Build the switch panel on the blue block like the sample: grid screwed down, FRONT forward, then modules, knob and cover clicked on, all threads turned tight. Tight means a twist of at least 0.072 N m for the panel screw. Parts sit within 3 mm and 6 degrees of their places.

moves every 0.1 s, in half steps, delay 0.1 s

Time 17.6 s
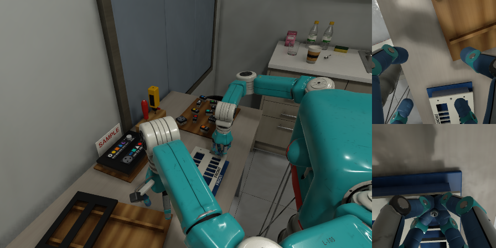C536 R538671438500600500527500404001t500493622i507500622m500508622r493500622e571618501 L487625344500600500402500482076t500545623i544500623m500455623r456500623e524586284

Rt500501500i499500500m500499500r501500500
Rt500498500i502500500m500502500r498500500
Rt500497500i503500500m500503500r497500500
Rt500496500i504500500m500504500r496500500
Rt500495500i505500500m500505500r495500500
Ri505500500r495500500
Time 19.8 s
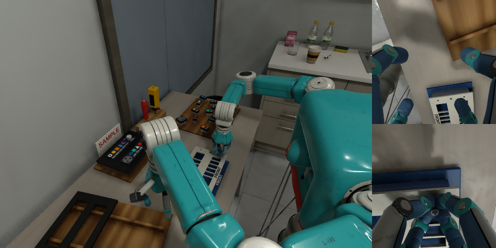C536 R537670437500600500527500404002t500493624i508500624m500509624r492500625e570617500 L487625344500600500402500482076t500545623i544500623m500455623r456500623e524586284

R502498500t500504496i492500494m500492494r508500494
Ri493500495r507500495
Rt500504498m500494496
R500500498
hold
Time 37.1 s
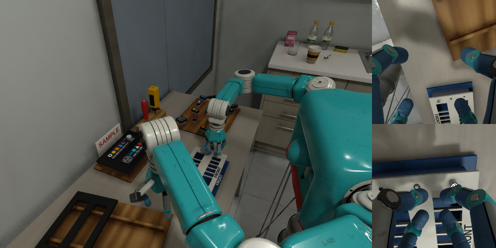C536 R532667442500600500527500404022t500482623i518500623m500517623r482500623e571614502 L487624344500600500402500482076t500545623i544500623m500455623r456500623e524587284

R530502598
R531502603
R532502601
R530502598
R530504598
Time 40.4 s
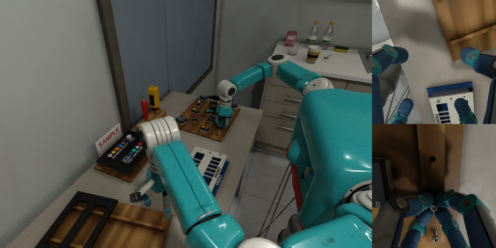C536 R549679500500600500528500404006t500491624i510500624m500511624r489500624e614607527 L487624344500600500402500482076t500545623i544500623m500455623r456500623e524587284

Rt500502499i498500499m500497498r502500499
Rt500506497i493500496m500491495r507500496
R502496500
R502484500i494500497m500492496
R500468498t500505497
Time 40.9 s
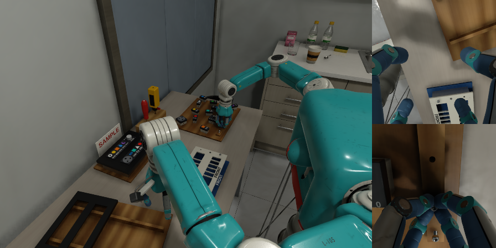C536 R549678500500600500528500404005t500492624i509500623m500510624r490500624e614607527 L487625344500600500402500482076t500545623i544500623m500455623r456500623e524587284

R499450494
R493440483
R477454454e465492492
R461472420e428510480
R451486405
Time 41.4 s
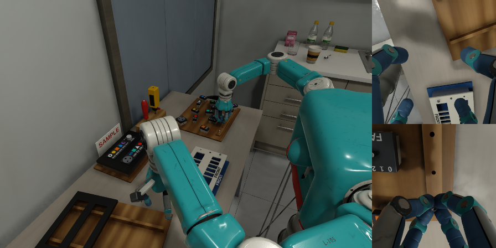C536 R546667493500600500528500404005t500492624i509500623m500510624r490500623e611604526 L487624344500600500402500482076t500545623i544500623m500455623r456500623e524586284

R450492402
R452492403 L502496500
R450492400
R450492402502500500500
R450492402
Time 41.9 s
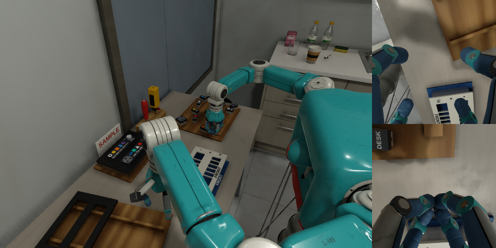C536 R530666465500600500527500404005t500492624i509500623m500510624r490500623e583611513 L487624344500600500402500482076t500545623i544500623m500455623r456500623e524586284

R452492401
R454492403
R452492403
R451492405
R452492403
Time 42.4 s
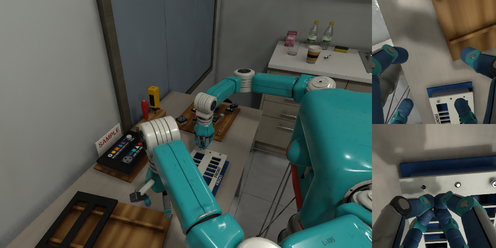C536 R517665441500600500528500404005t500492624i509500623m500510624r490500623e566612497 L487624344500600500402500482076t500545623i544500623m500455623r456500623e524586284

R452492403
R452492403
R452492403
R453492405
R456492411
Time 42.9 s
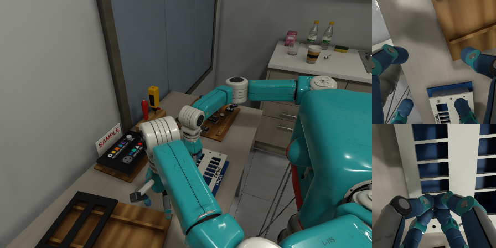C536 R504664415501600500527500404005t500492624i509500623m500510624r490500623e553611470 L487624344500600500402500482076t500545623i544500623m500455623r456500623e524586284

R467496434
R477500456
R489504480
R497506493
R502508500
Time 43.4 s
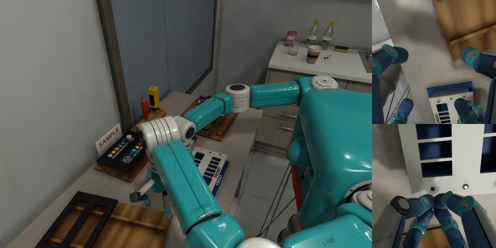C536 R496664402500600500527500404005t500492624i509500623m500510624r490500623e550609449 L487624344500600500402500482076t500545623i544500623m500455623r456500623e524586284

R502508500
hold
hold
hold
R502500500
R502504502
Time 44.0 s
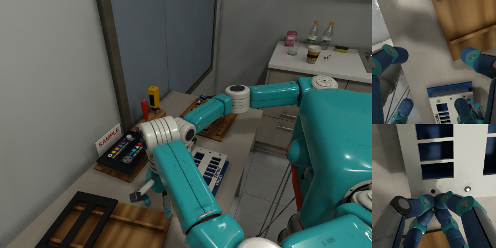C536 R496666402500600500527500404005t500492624i509500623m500510624r490500623e550610450 L487624344500600500402500482076t500545623i544500623m500455623r456500623e524586284

R501506504
R501506504
R502508500
R502508500
R502508500
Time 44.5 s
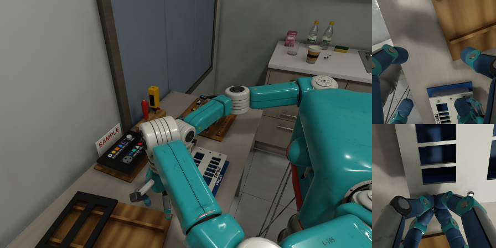C536 R496669403500600500528500404005t500492624i509500623m500510624r490500623e550611450 L487624344500600500402500482076t500545623i544500623m500455623r456500623e524586284

R502506500
hold
hold
hold
R502502500
R500508500t500503498i496501498m499494497r505501497
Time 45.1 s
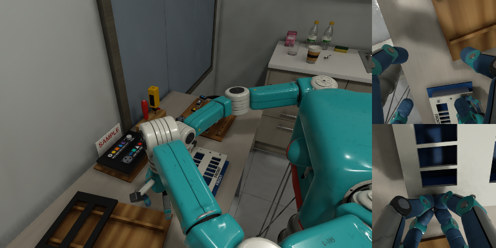C536 R497670403500600500527500404005t500492624i509500623m500510624r490500623e551612450 L487624344500600500402500482076t500545623i544500623m500455623r456500623e524586284

Rt500501499i499500499m500498499r502500499
R502500498t500499500i501500500m500501500r499500500
Rt500498500i502500500m500502500r498500500
Rt500497500i503500500m500504500r497500500
Rt500496500i504500500m500505500r496500500
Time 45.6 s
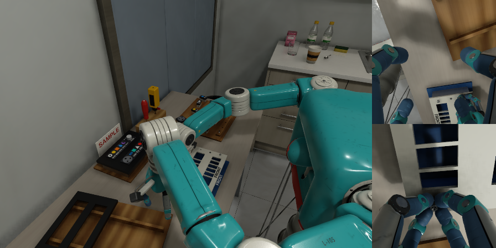C536 R497671403500600500528500404009t500489624i511500623m500512624r488500623e551613450 L487624344500600500402500482076t500545623i544500623m500455623r456500623e524586284

Rt500495500i505500500m500505500r496500500
Ri503500500m500503500
Ri502500500r499500500
hold
Rm500500499
hold
Rt500501500m500499500
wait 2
R502482500t500497500i503500500m500502500r498500500
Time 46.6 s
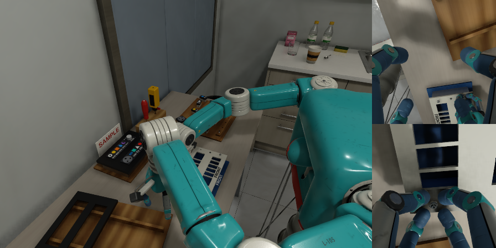C536 R497671403500600500527500404017t500485624i515500623m500515623r485500623e551613450 L487624344500600500402500482076t500545623i544500623m500455623r456500623e524586284

R503466505
R516466527i502500500
R530476552
R542490576
R548500587
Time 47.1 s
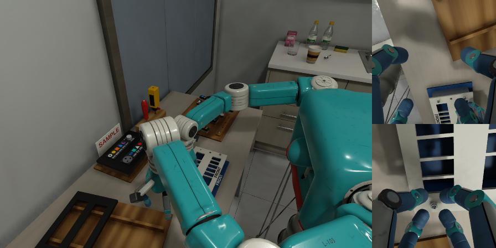C536 R499666408500600500527500404022t500482624i518500623m500517623r483500623e551610458 L487625344500600500402500482076t500545623i544500623m500455623r456500623e524586284

R551502592
R551502592
R550502590
R549504592
R549504592
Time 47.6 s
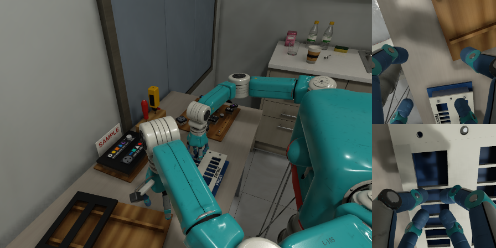C536 R513667432500600500527500404022t500482624i518500623m500517623r483500623e560613486 L487624344500600500402500482076t500545623i544500623m500455623r456500623e524587284

R550504590
R550502590
R549502592
R549504592
R550504590
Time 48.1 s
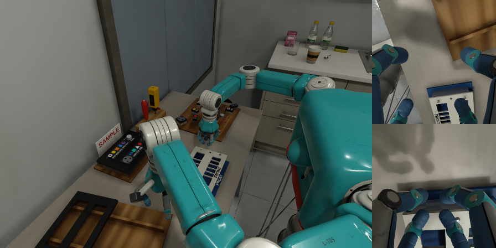C536 R526668457500600500527500404022t500482624i518500623m500517623r483500623e576612508 L487624344500600500402500482076t500545623i544500623m500455623r456500623e524587284

R550504590
R550502588
R547502583
R542504574
R529506554
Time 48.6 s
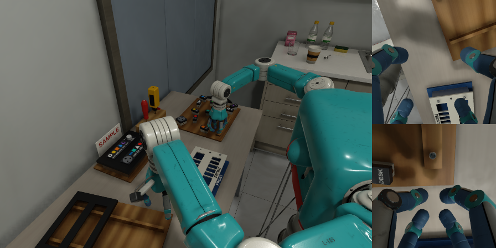C536 R539670480500600500528500404022t500482624i518500623m500517623r483500623e597608522 L487624344500600500402500482076t500545623i544500623m500455623r456500623e524587284

R519506534
R508506513
R503508505
R502508500
R502506498
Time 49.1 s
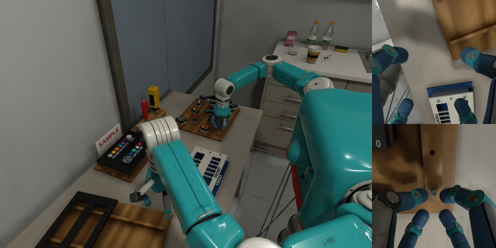C536 R544672489500600501528501404022t500482624i518500623m500517623r483500623e605607525 L487624344500600500402500482076t500545623i544500623m500455623r456500623e524587284

R500502498
hold
hold
hold
R502510502498500500500t500502500i499500500m500499500r501500500
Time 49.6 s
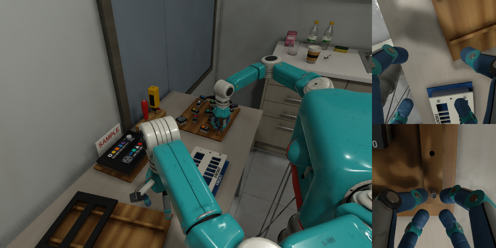C536 R544673489500600501528501404022t500482624i518500623m500517623r483500623e604608524 L487624344500600500402500482076t500545623i544500623m500455623r456500623e524586284

R500522502
R500526502
R500522500i499500500
R502512498
hold
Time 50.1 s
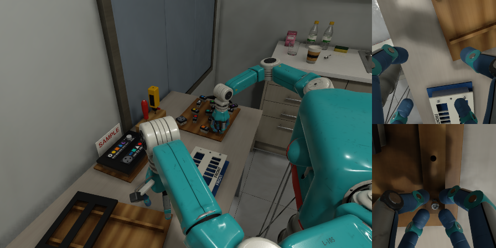C536 R543679489500600500528500404019t500484624i517500623m500516623r484500623e604610524 L487624344500600500402500482076t500545623i544500623m500455623r456500623e524587284

hold
Rt500505500i496500500m500495500r505500500
Rt500506500i495500500m500494500r506500500
Rt500506500i495500500m500494500r506500500
Rt500506499i494500499m500494499r506500499
Rt500506499i494500499m500494499r506500499
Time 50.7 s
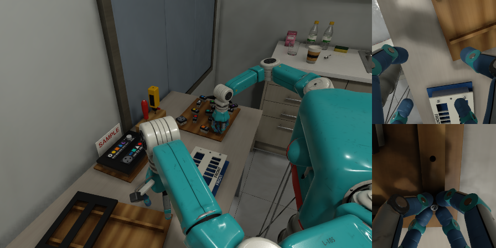C536 R544679489500600500528500404007t500490624i511500623m500511624r490500624e604611524 L487624344500600500402500482076t500545623i544500623m500455623r456500623e524586284

Rt500501500i495500500m500499500
Rt500503498i496500498m500494497r505500497
Rt500505497i494500496m500492495r507500496
R502496500
R502486500
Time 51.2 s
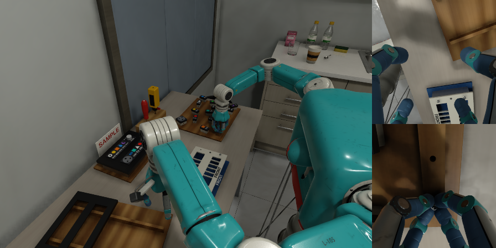C536 R544679489500600500528500404005t500491624i509500623m500510623r491500623e604611524 L487624344500600500402500482076t500545623i544500623m500455623r456500623e524587284

R501472496i495500497m500494497
R492462485
R483462471
R469468446
R456472424
